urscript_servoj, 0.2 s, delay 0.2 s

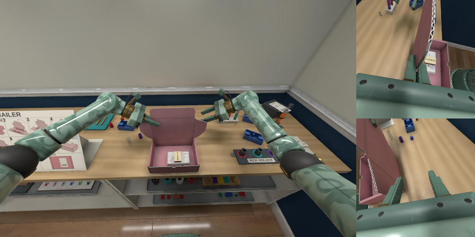R joints 53 26 -29 66 116 -92 -38, 606 -153 168, 17 80 -58, 98 -21 0, 55. L joints 66 37 -63 80 133 -73 -44, 543 85 191, 0 -82 -57, -100 0 -1, 3. Torso joints 350. Base. Head -2 43. Camera 144 -3 592, 73 -3 -68, -3 -100 0
servoj([0.9336, 0.4504, -0.5063, 1.1466, 2.0204, -1.6134, -0.6659]) # right
rq_move(129) # right
servoj([1.1555, 0.6430, -1.1035, 1.3985, 2.3295, -1.2789, -0.7717]) # left
rq_move(249) # left
set_torso([0.350])
set_base([0.000, 0.000, 0.0000])
set_head([-0.0345, 0.7523])

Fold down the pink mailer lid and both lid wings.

servoj([0.9258, 0.4582, -0.5083, 1.1638, 2.0297, -1.6213, -0.6612]) # right
servoj([1.1557, 0.6448, -1.1034, 1.3994, 2.3299, -1.2802, -0.7722]) # left
rq_move(255) # left
set_base([0.000, 0.000, 0.0001])
set_head([-0.0316, 0.7521])
